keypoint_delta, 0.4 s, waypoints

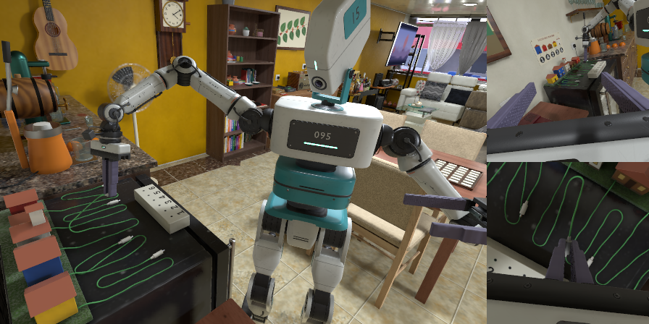R -408 494 762, -3 97 -25, -90 8 44, 11. L 384 300 450, -97 7 21, 22 15 96, 128. Base. Camera 590, 3 42 91, 100 -7 0

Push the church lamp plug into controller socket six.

R524472580494460424510459406 L500500500500500500500500500
